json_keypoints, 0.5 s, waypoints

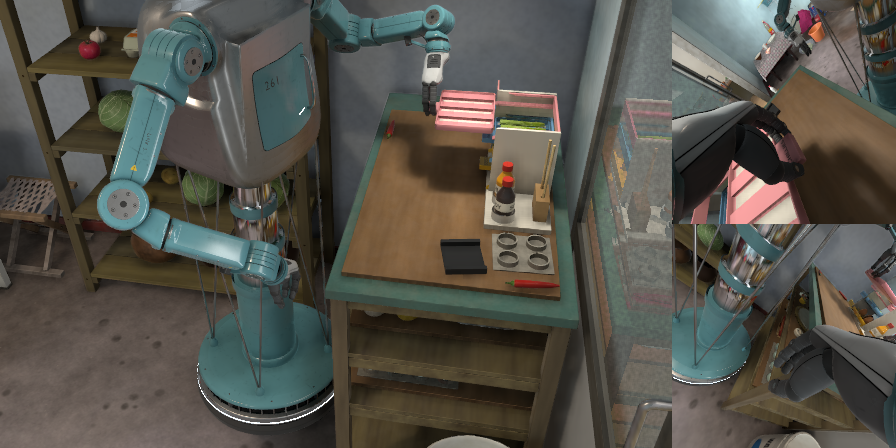R 251 -237 774, 0 0 -100, -10 100 0, 19, tips 15 30 124, 24 64 125, 6 64 126. L 323 391 991, 9 3 -100, -32 95 0, 42, tips 16 -18 124, 24 -75 125, 6 -75 125. Base. Camera 960 -1175 1836, -42 69 -59, 87 50 -3
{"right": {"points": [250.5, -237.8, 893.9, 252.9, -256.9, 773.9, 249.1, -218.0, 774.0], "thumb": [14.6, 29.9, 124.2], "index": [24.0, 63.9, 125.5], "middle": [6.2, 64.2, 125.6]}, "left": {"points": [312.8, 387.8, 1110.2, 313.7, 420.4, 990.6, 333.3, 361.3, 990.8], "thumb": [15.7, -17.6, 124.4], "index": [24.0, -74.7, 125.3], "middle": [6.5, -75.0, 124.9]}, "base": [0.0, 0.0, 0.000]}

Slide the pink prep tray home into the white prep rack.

{"right": {"points": [250.8, -237.8, 893.8, 253.1, -256.9, 773.8, 249.4, -217.9, 773.9], "thumb": [14.7, 29.5, 124.4], "index": [24.0, 63.7, 125.4], "middle": [6.1, 64.2, 125.6]}, "left": {"points": [411.3, 420.8, 1105.8, 415.0, 446.5, 986.3, 429.9, 401.6, 986.4], "thumb": [19.2, -55.3, 111.9], "index": [21.8, -53.9, 120.3], "middle": [5.6, -55.2, 117.8]}}
